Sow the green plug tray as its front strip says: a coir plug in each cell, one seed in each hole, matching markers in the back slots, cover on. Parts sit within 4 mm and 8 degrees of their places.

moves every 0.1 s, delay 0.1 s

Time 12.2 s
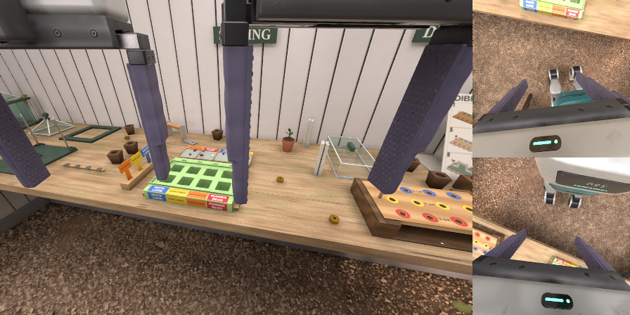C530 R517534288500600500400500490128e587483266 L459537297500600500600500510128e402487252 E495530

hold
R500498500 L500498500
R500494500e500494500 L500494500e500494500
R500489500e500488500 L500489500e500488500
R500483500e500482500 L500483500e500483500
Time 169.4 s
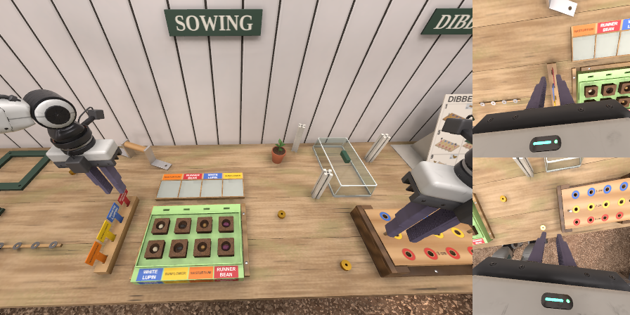C546 R581599290500600500596500473027e636540239 L410620329500600500600500505027e373530268 E500546

L501514499
L501517499500501500500
L501515500500501500500
L500509500
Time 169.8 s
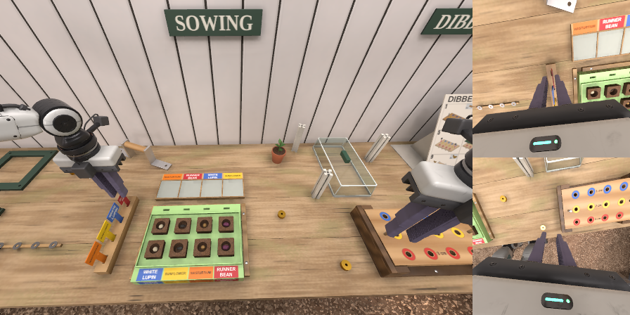C546 R581599290500600500596500473027e636540239 L411626329500600500600500503020e374532269 E500546

L500504500
hold
hold
L500500500500500500480
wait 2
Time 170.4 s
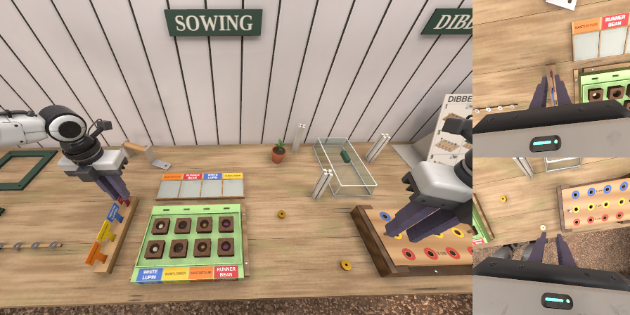C546 R581599290500600500596500473027e636540239 L411628329500600500600500503020e374533270 E500546

hold
hold
hold
hold
hold
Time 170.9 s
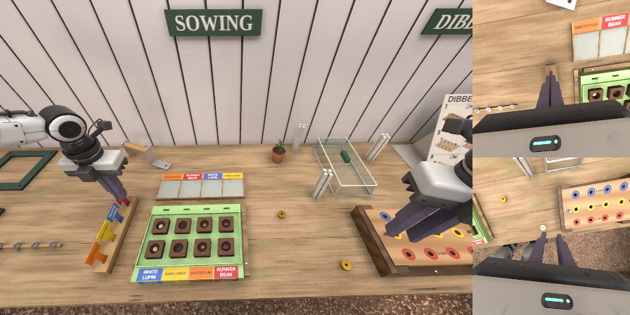C546 R581599290500600500596500473027e636540239 L411628329500600500600500503001e374533270 E500546

L499495500
L500486500
L502471500500501500500
L507461499500504500500
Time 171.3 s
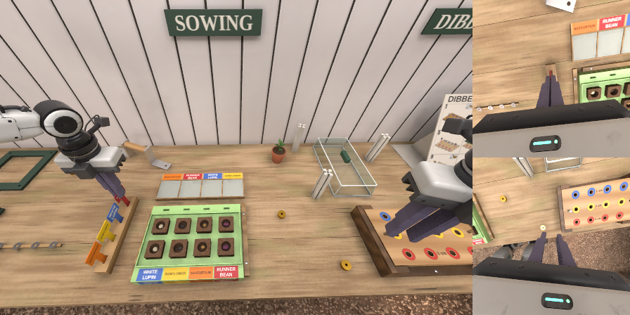C546 R581599290500600500596500473027e636540239 L411624329500600500600500503001e374532269 E500546

L528469499500516500500
L550484497499528500500e518487522
L561495496499534500500e525489530
L563498497500535500500e529493532
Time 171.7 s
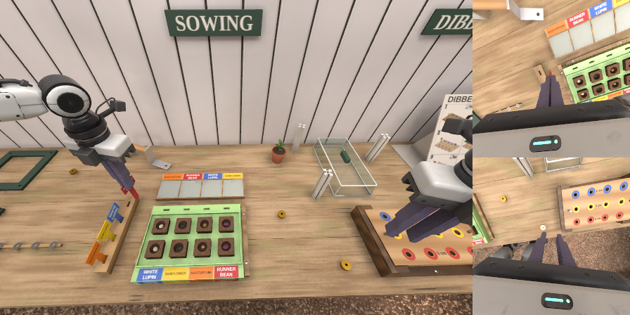C546 R581599290500600500596500473027e636540239 L426612328500600500596500474001e377527272 E500546

L563500496500536500500e532495532
L563501496500536500500e536498532
L562501497500535499500e539498530
L562500497500535499500e543499528
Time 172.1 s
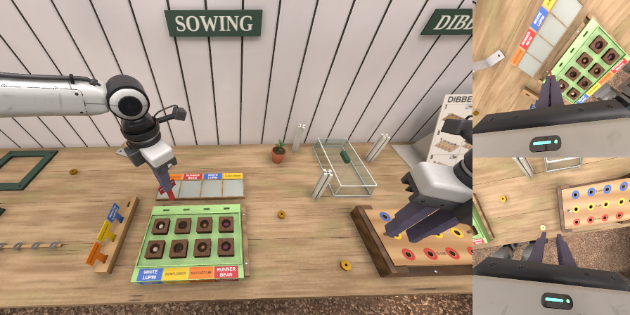C546 R581600290500600500596500473027e636540239 L457613326499600500564500423001e396525289 E500546

L562499497500535499500e545500525
L561501496500534499500
L556505497500531499500
L547509497500527499500
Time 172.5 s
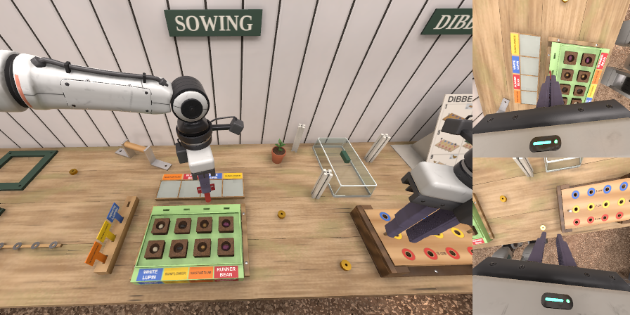C546 R581600290500600500596500473027e636540239 L483613325499600499518499402001e416526300 E500546

L527510498501516499500
L508510500
hold
L499502500
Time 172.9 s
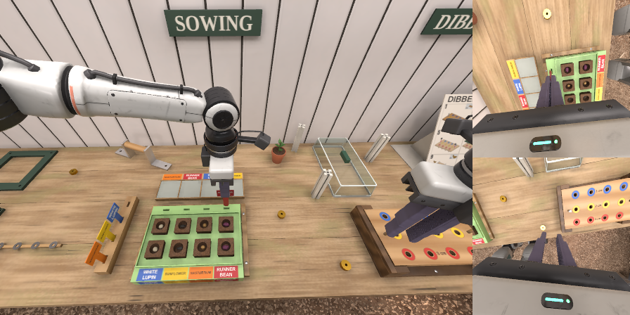C546 R581600290500600500596500473027e636540239 L490617324500600500503500400001e422529302 E500546

hold
hold
hold
L500502500
L501505500
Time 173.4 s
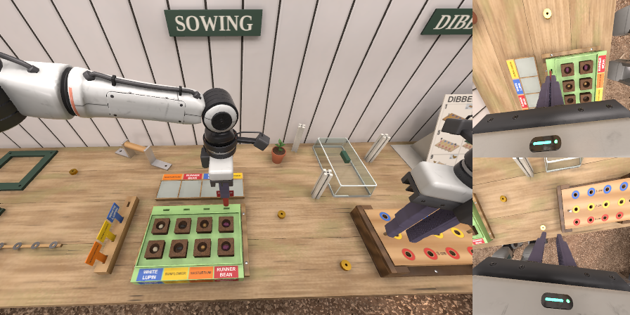C546 R581600290500600500596500473027e636540239 L490617324500600500504500400001e422529302 E500546

L501509499e503502501
L500513499e503502501
L500519500
L500522500
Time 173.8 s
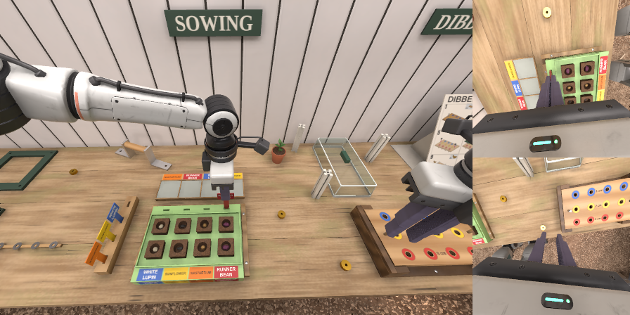C546 R581600290500600500596500473027e636540239 L491622324500600500504500400001e423532302 E500546

L500517500
L500509500
hold
hold
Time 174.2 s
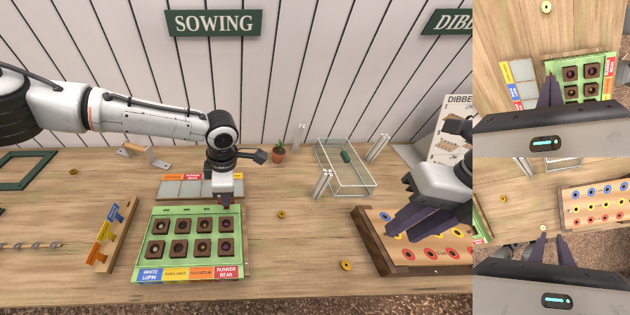C546 R581600290500600500596500473027e636540239 L491628324500600500504500400001e423534303 E500546

hold
L500501500500500500517
hold
hold
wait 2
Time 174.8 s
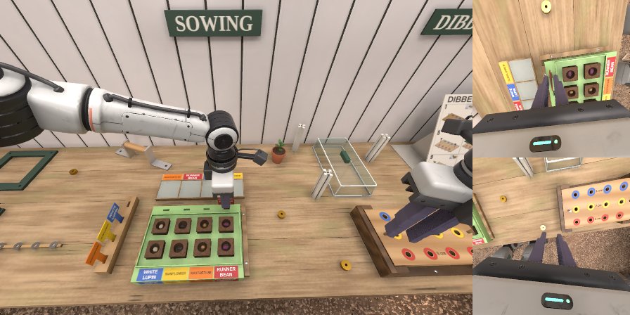C546 R581600290500600500596500473027e636540239 L491628324500600500504500400018e423534303 E500546

hold
L500497500
L500492500
L496484498500497500500
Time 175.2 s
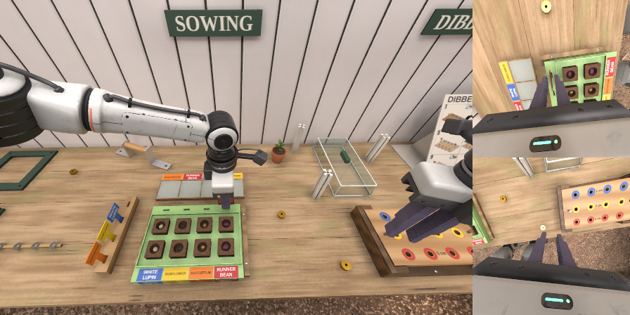C546 R581600290500600500596500473027e636540239 L491627324500600500504500400018e423534303 E500546

L488475494499493500500
L475476488499486500500
L460488481500476500500e461485485
L450499477500470501503e454488480
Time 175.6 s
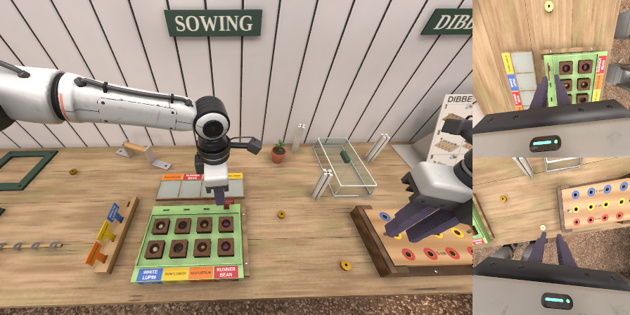C546 R581600290500600500596500473027e635540239 L485619321500600500515500401018e416529300 E500546

L447502475499469500500e451493475
L447502475499469500505
L446502474499469501500
L446502475499469501500
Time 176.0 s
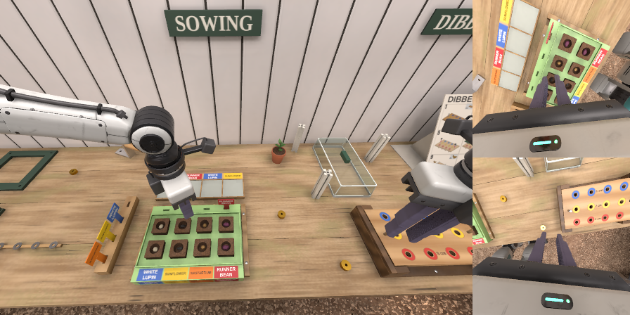C546 R581600290500600500596500473027e636540239 L463619311501600500558500418023e395526289 E500546

L447502475499468501500
L447501475500468501503e457507449
L447501475500469501500e459515442
L448502476499470501500e463524437
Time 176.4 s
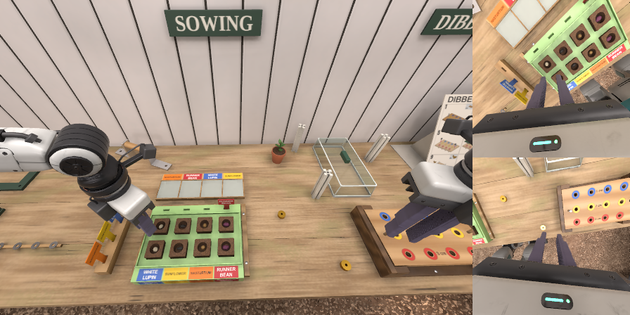C546 R581600290500600500596500473027e636540239 L437620298501600501592500460026e370531262 E500546

L448502476499470501500
L455502479499474501500
L469501485500482501500
L482501492500490501500
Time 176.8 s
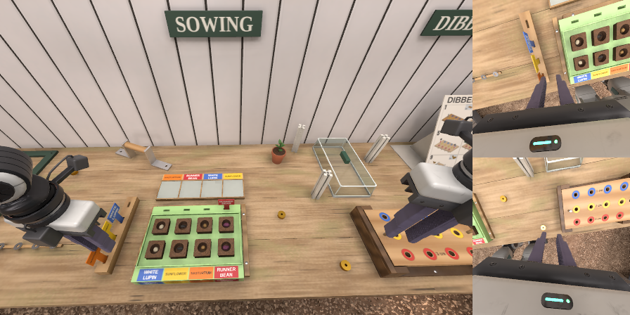C546 R581600290500600500596500473027e636540239 L417621289501600500600499500026e361541237 E500546

L492500498499496501500
hold
hold
hold
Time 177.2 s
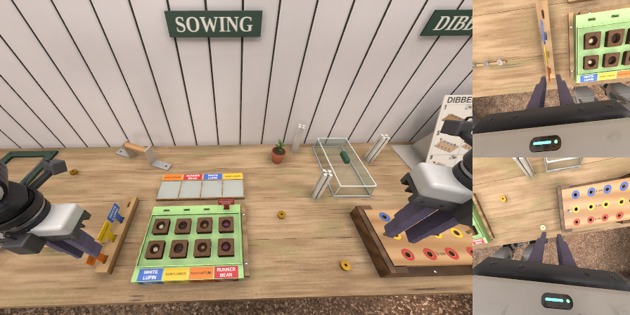C546 R581600290500600500596500473027e636540239 L413621287500600500600500506026e361542235 E500546

hold
L499504501500501500497
L498508503500501500494
L498513504
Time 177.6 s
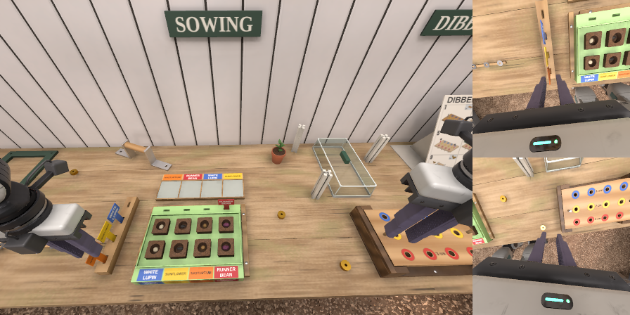C546 R581600290500600500596500473027e636540239 L413622288500600500600500505026e361541235 E500546

L498517504500501500500
L499515502
L500510501
hold
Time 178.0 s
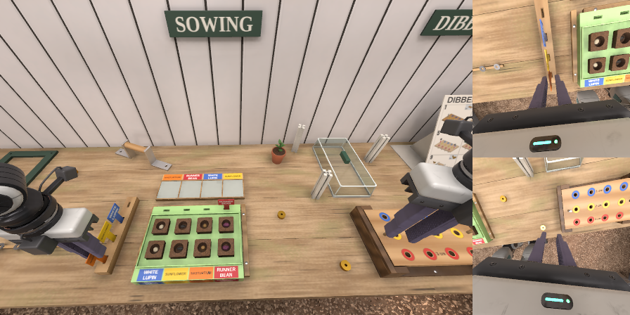C546 R581600290500600500596500473027e636540239 L413628289500600499600500504020e361541237 E500546

L500501500
hold
L500500500501500500480
hold
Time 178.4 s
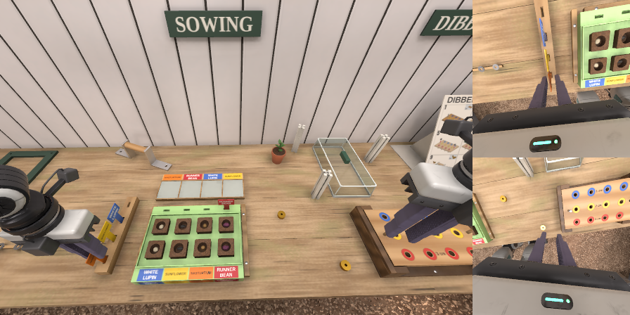C546 R581600290500600500596500473027e636540239 L413629289500600500600500504020e361542237 E500546

hold
hold
hold
hold
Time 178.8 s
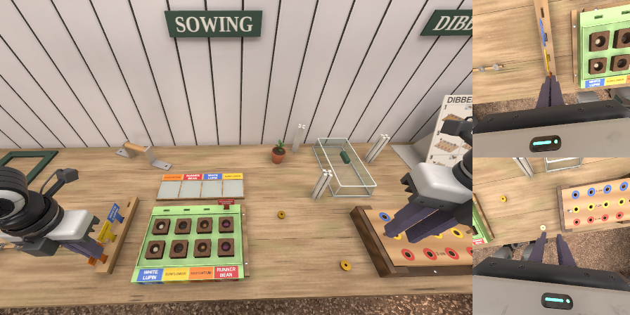C546 R581600290500600500596500473027e636540239 L413629289500600500600500504001e361542237 E500546

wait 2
L500495500
L500487500
L500473501
L504464502499503500500
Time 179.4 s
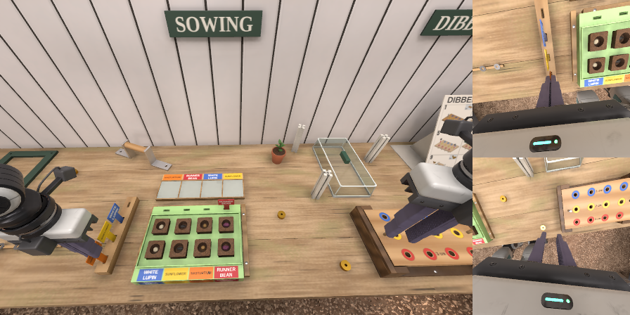C546 R581600290500600500596500473027e636540239 L413625289500600500600500504001e361542235 E500546

L521469511499515500500
L538481521500528500500
L548492527500534500500
L551498528500536500500
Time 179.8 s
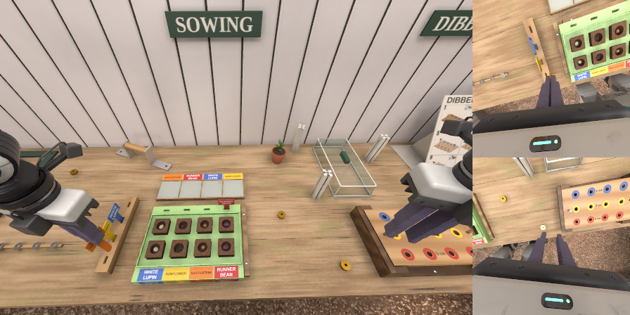C546 R581600290500600500596500473027e636540239 L421614294500600500598500482001e363537247 E500546

L551500528500537500500e535483562
L551501527500537499500e539487555
L551500528500536499500e540491548
L550500528500536499500e542496543
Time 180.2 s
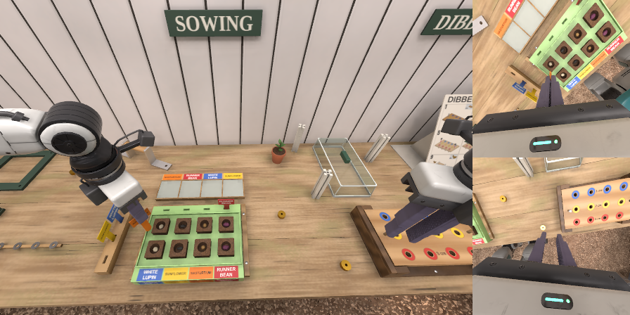C546 R581600290500600500596500473027e636540239 L443613306499600499574500433001e378529274 E500546

L550500528501536499500e544499538
L549501527501535499500e545501533
L544506524501532499500
L536510520501526499500
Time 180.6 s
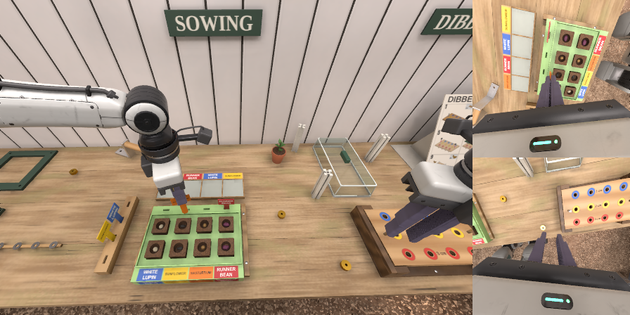C546 R581600290500600500596500473027e636540239 L468613319500600499523499403001e402529294 E500546

L520511512501515500500
L506509505
L499505501
L499502500500500499500
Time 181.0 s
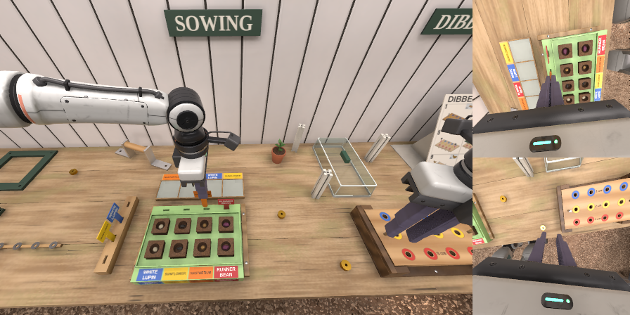C546 R581600290500600500596500473027e636540239 L475617323499600500504500400001e408531297 E500546

hold
hold
hold
L500502500
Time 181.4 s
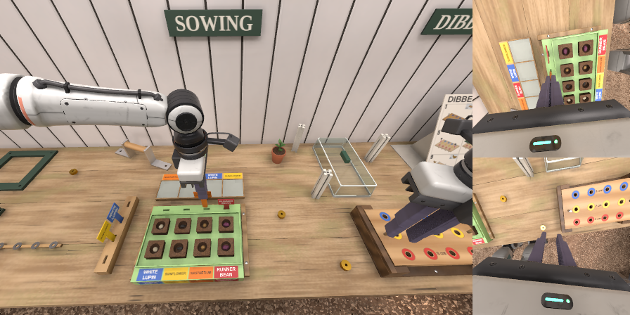C546 R581600290500600500596500473027e636540239 L475617323500600500504500400001e407532297 E500546

L501503500
L502504500
L502504501
L501504501
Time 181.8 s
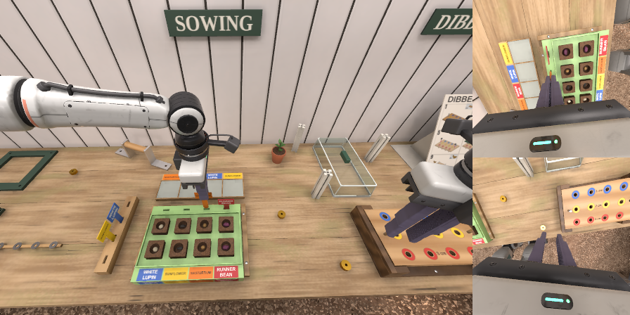C546 R581600290500600500596500473027e636540239 L476619324500600500504500400001e408533298 E500546

L500504500
L500508499
L500513500
L500517500
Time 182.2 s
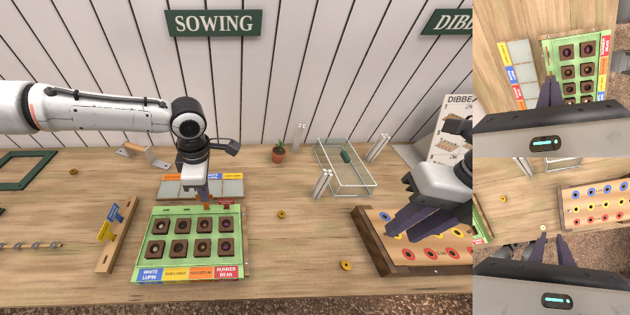C546 R581600290500600500596500473027e636540239 L476623324500600500504500400001e408534298 E500546

L500518500
L500513500e502502501
L500507500e503499501
Le500500500
